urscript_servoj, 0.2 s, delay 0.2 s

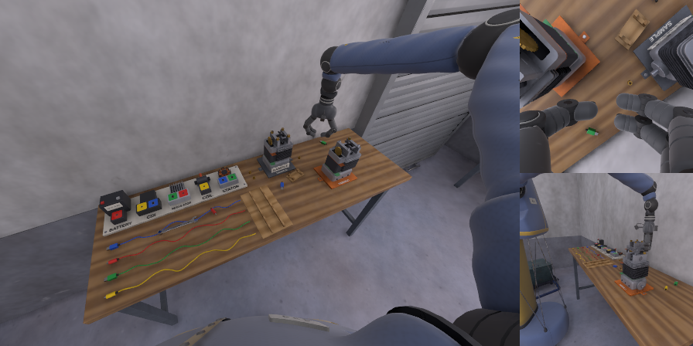R joints 103 33 -122 73 -70 18 63, 929 -357 187, -1 -1 -100, 41 91 -1, 22, tips 0 -23 159, 15 22 160, -15 22 160. Torso joints 761. Base. Head -4 47. Camera 138 -12 795, 67 -4 -74, -6 -100 0
servoj([1.8041, 0.5796, -2.1364, 1.2656, -1.2226, 0.3059, 1.1083])
rq_move(218)
set_thumb([0.000, -0.023, 0.159])
set_index([0.015, 0.022, 0.160])
set_middle([-0.015, 0.022, 0.160])
set_torso([0.761])
set_base([0.000, 0.000, 0.0000])
set_head([-0.0630, 0.8286])

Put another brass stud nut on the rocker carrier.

servoj([1.7916, 0.4829, -2.2722, 1.2247, -1.0665, 0.3673, 0.4692])
set_base([0.000, 0.000, -0.0001])
set_head([-0.0603, 0.8283])
